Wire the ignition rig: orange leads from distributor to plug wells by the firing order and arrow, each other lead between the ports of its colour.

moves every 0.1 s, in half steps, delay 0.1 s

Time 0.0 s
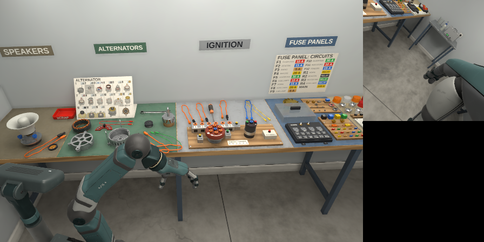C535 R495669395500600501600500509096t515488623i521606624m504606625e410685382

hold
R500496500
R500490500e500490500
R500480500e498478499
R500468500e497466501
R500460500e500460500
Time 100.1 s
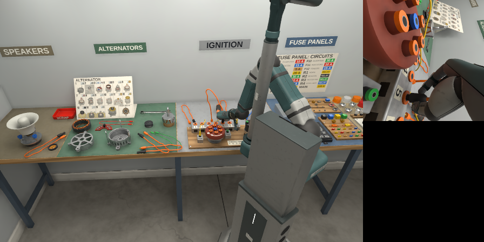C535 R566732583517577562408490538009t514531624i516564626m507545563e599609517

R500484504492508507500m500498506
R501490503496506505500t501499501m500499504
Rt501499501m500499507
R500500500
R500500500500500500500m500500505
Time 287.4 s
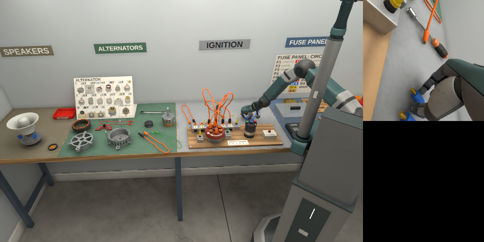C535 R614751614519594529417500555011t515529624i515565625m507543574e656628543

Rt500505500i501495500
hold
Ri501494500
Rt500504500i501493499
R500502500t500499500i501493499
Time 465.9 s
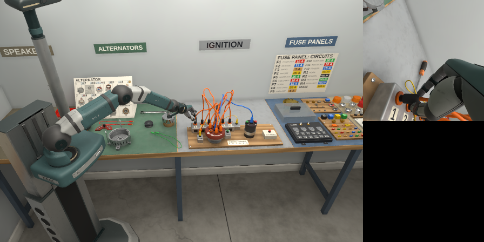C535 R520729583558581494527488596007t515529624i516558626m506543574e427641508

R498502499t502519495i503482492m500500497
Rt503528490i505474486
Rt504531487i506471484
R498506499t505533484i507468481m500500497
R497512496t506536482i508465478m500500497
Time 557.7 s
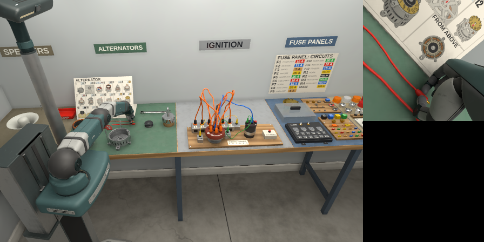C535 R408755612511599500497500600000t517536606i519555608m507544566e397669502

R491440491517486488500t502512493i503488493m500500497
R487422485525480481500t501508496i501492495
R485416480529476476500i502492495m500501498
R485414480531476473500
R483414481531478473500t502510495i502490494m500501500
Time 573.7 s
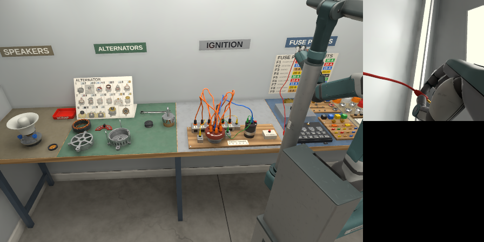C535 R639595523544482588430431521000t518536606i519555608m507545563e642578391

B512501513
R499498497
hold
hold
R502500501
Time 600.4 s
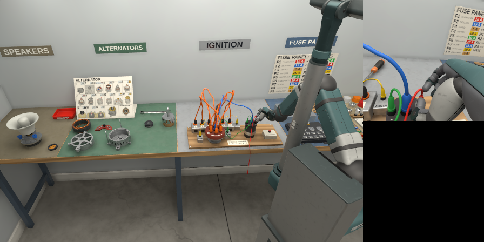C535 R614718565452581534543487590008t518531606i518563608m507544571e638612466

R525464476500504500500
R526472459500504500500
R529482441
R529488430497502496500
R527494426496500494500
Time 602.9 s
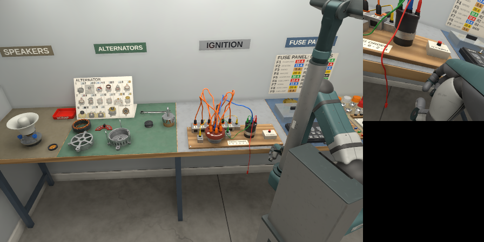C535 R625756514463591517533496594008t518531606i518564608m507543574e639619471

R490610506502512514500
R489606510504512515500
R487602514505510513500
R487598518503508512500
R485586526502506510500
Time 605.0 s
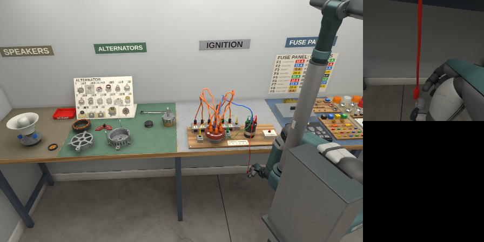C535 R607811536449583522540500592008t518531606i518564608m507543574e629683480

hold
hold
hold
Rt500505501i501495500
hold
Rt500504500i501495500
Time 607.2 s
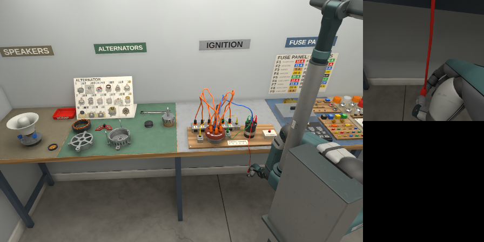C535 R606808533448583522539500592000t518535606i519556608m507544565e628680480

R506454447m500501498
R507450448498498499500
R511440454
R516428459499500497500
R520416468497500496500
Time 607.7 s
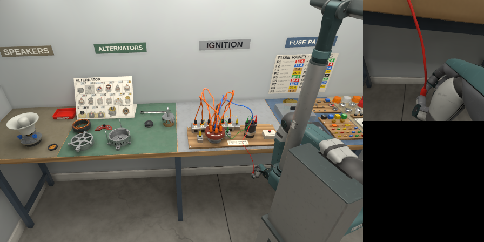C535 R609795519449583521538500593000t518535606i519556608m507545562e627665482

R525404476497502496500
R529396485497502496500
R532394489498502495500
R533396496499504497500
R532400507501506498500
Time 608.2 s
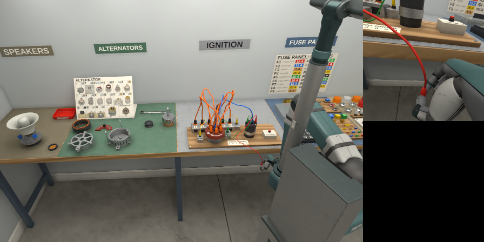C535 R617768513453586521539499592000t518535606i519556608m507545562e632637478

R533402518502508501500
R534404525504510502500
R536408531505510503500
R536412535505510503500
R534422545505510503500
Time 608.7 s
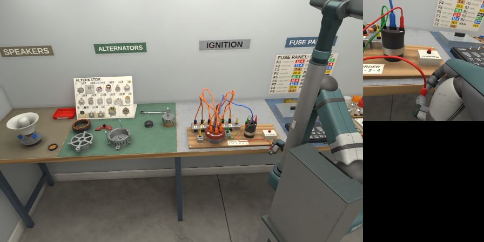C535 R626741518454585527547497588000t518535606i519556608m507545562e640612467

R533436560505510503500
R529460574504508502500
R524486583503506499500
R520502583501504498500
R518510582500504500500
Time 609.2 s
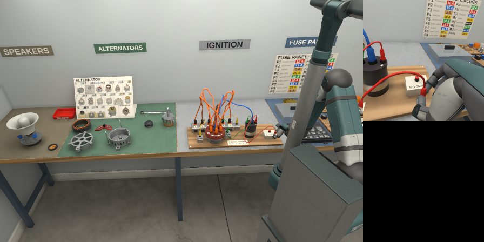C535 R634727536456583534554495584000t518535606i519556608m507545562e645605461

R515514574
R512516563502502501500
R508516553
R506516543
R505516536
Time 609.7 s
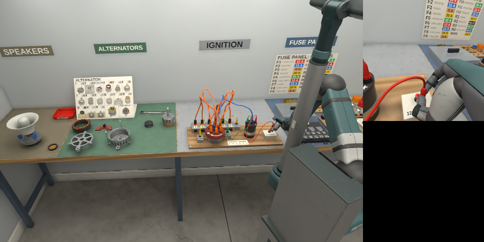C535 R637731555456583535556495583000t518535606i519556608m507545562e647614469

R504516533500500500500
R503512526
R503506512
hold
hold
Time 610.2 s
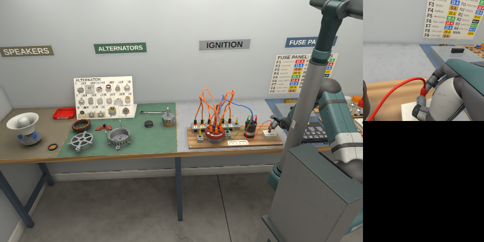C535 R637735563457583535556495583000t518535606i519556608m507545562e647620472

hold
hold
hold
hold
hold
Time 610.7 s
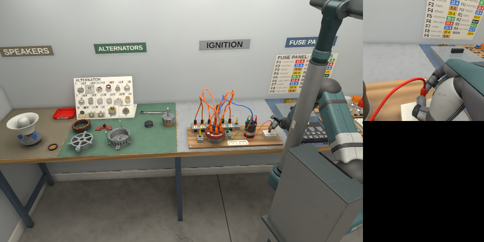C535 R637735563457583535556495583000t518535606i519556608m507545562e647620472

R501506498
R499512497
R499514497
R499514497
hold
Rt501517489i504483488
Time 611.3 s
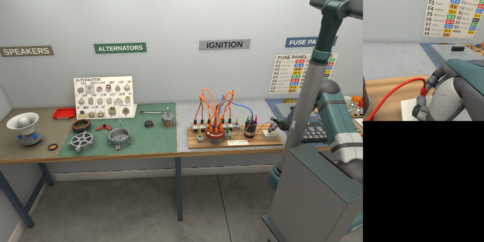C535 R637738562457583535556495583000t518535606i519556608m507545562e647622473

R501500498
hold
R500500500
hold
R500502500
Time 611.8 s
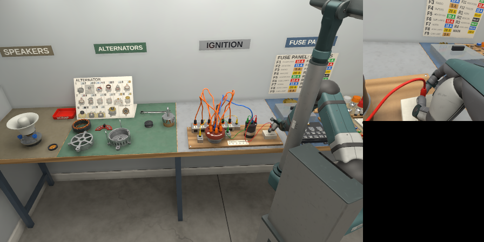C535 R637738562457583535556495583000t518535606i519556608m507545562e647622474

R502504501
hold
R500502500
R500502500
R500504500
hold
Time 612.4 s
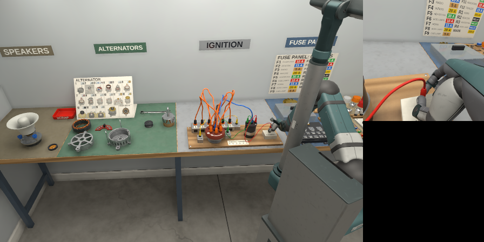C535 R637739563457583535556495583000t518535606i519556608m507545562e647623474

R499506497
hold
R501504498
hold
R499504497
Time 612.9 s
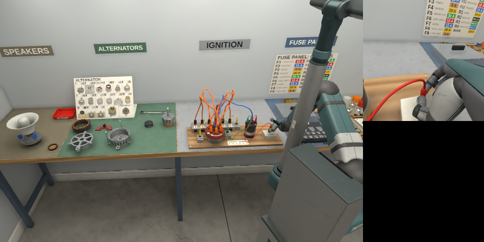C535 R638739563457583535556494583000t518535606i519556608m507545562e647623474

hold
hold
hold
R501506498t501519488i504481487
R500510500i504481486
R498512499
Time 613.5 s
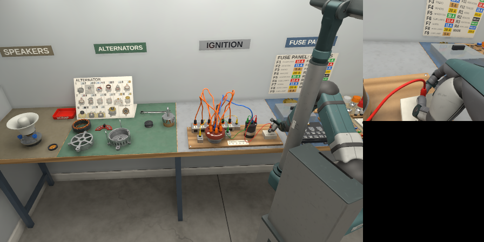C535 R638739563457583535556494583000t518535606i519556608m507545562e647623474

R496514500t502519488
R497516496
R498518495
R501518494
R504516497
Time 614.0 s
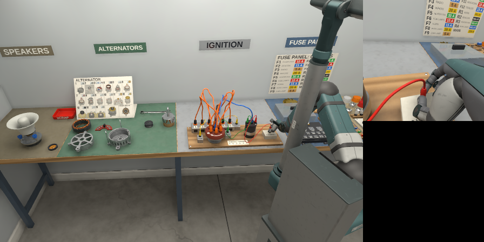C535 R637740563457583536556494583000t517536606i519556608m507545562e647624475

R503512499
R500510500
hold
R499508497
hold
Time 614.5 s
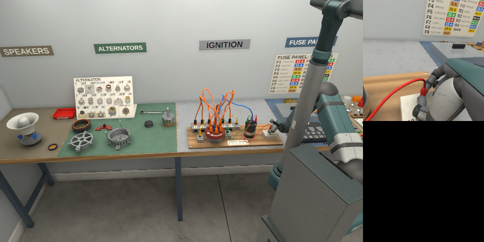C535 R638741563457583535556494583000t518536606i519556608m507545562e647625475

hold
R499504497t501510495i502489494
R501502498t500500499i500499500
R500500500500500500500t500497500i499502500
Rt499495502i495505500
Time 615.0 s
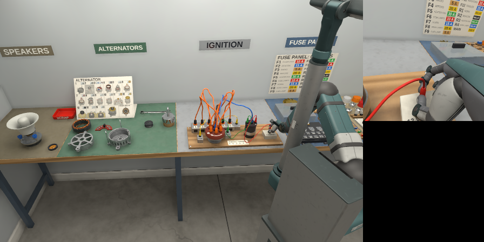C535 R638741563457583535556495582000t518535605i523556608m507545562e647625475

Rt500494501i498508500m500499503
Ri498507499m500499507
Rt500499500i498504500m500499509
Rm500499507
R503498499m499500505
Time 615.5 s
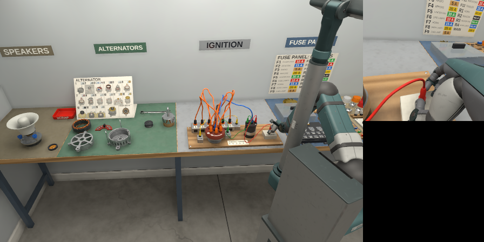C535 R638741563457583535556495583009t518530607i518564608m507543570e647625475

R508486493500502500500i500499500
R516472485
R522464482500504500500m500500501
R526460479500504500500
R532452471500506500500
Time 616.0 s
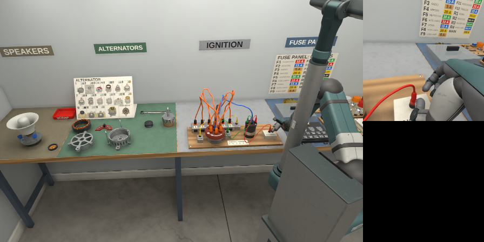C535 R642735560458583536558494581008t518530607i518563608m506543573e649620472

R538444463500508500500m500501501
R542440458498508499500
R545440457497506496500
R554438453498502490500
R561438447494500484500
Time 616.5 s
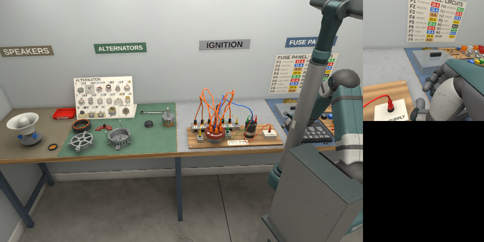C535 R653719549462584538563494578008t518530607i518563608m506544574e653605461

R569438445492496480500
R575438441490494475500
R578438440488494474500
R580438441488494474500
R580440441485494475500
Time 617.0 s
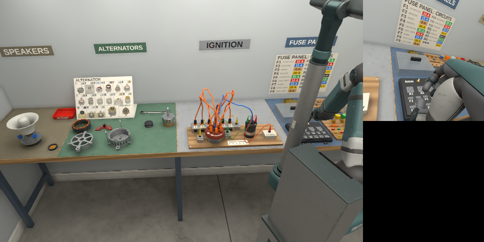C535 R673703533479593530558487581008t518530607i518563608m506544574e658590442

R580440441484494477500
R581440439484494477500
R576442444486494478500
R551464464491496487500
hold
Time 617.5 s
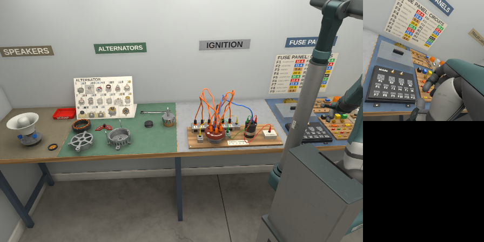C535 R694687517497598518550486585008t518530607i518563608m506544574e658582422

R506500501
hold
R501498498500500500500
hold
B500500503
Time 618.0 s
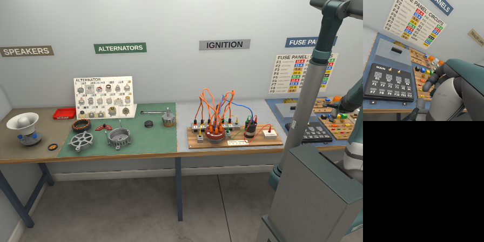C535 R695687517498599517550486585008t518530607i518563608m506544574e658581421

B500500511
B500500523
B500500535
B500500545
R499500502 B500500554
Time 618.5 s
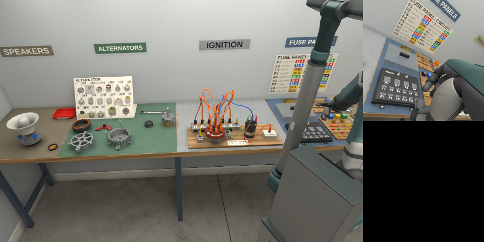C535 R685687521497599517543486589008t518530607i518563608m506544574e656581422

B500500562
R498500499 B500500569
R498500499 B500500573
B500500576
B500500577
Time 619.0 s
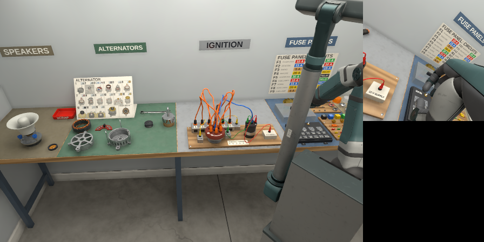C535 R650687530493599515519486597008t518530607i518563608m506544574e648581427

B500500575
B500500572
B500500567
B500500560
B500500552
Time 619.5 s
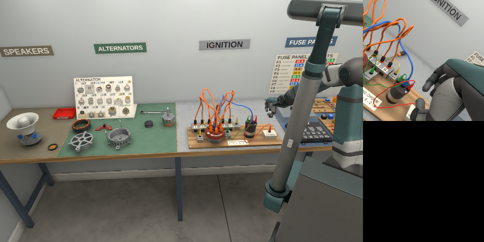C535 R613687529489599513492486599008t518530607i518563608m506544574e638581429

B500500543
B500500532
R502500501 B500500520
B501500508
R503500499 B505500501
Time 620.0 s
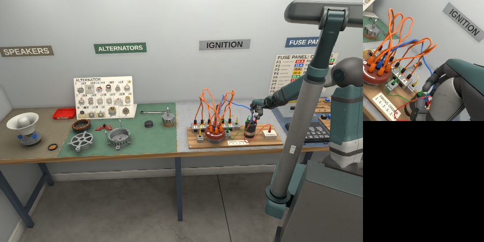C535 R596687526487599511479486597008t518530607i518563608m506544574e633581430

B514500499
B525500499
R502502505 B535500499
B544500499
B552500499
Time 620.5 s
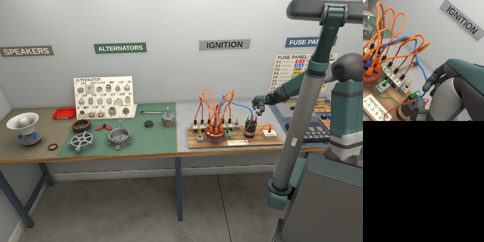C535 R602687537488599511480486597008t518530607i518563608m506544574e638581439

B558500499
B562500499
B565500499
B566500499
B565500499
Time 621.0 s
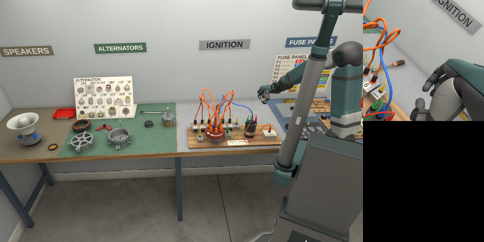C535 R617687567488599511480486597008t518530607i518563608m506544574e652581468

B561500499
B556500499
B550500499
B543500500
B533500500
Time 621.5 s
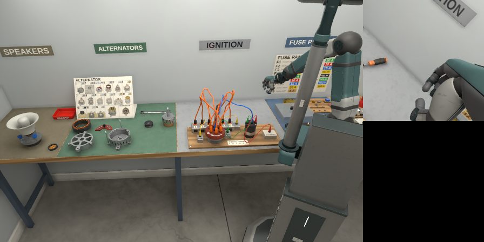C535 R632687595488599511480486597008t518530607i518563608m506544574e667581497

B523500500
B512500500
hold
hold
hold
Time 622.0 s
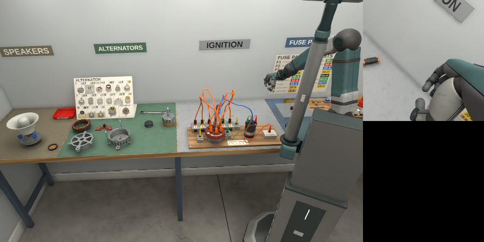C535 R635687603488599511480486597008t518530607i518563608m506544574e672581506

hold
hold
Rt503502501i500503501m500500501
Rt524514502i498519509m499502517
Rt542531495i498549507m498527545
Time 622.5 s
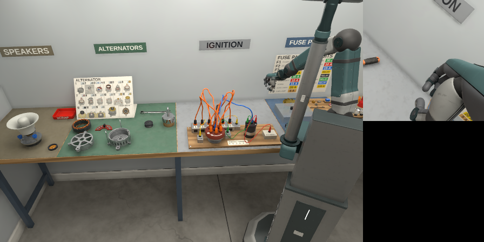C535 R635687602488599511480486597008t519531607i518565609m506544575e672581506

Rt544547482i505568494m497579545
Rt524555470i509559482m499600517
Rt499548469i509534481m500586484
Rt489531478i506512489
Rt490513490i502500500m501513489
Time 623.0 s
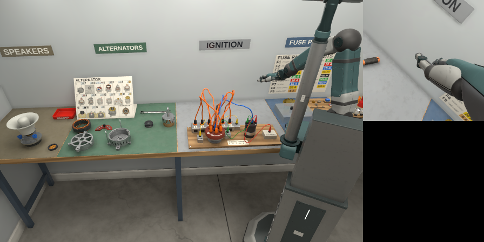C535 R635687602488599511480486597033t565595579i524641600m504646610e672581506

Rt497496503i495478518m500480513
Rt495478512i491445529m499427519
Rt485463514i493418523m501399486
Rt471454504i497427509m502417456
Rt471463495i500455498m503460452
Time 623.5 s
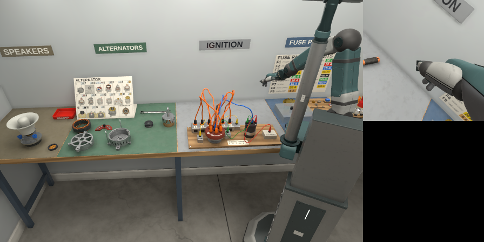C535 R635687602488599511480486597000t548578588i517579629m504564613e672581506

Rt479474493i500483496
Rt490490495i500495498
Rt494497497m500499498
R484514515503496499500t497499499
R454542540507490499500m500500499
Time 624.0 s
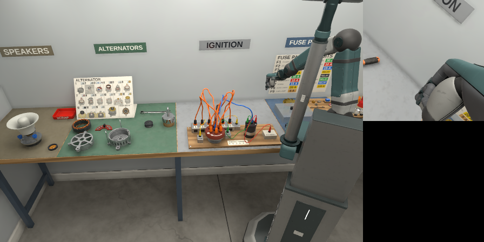C535 R635687603488599512480486597000t523545581i517548624m506544575e672581506

R433562561510486498500
R426568566512486499500
R425568564512486499500i500502501
R426566562512486499500
R427566564513488500500
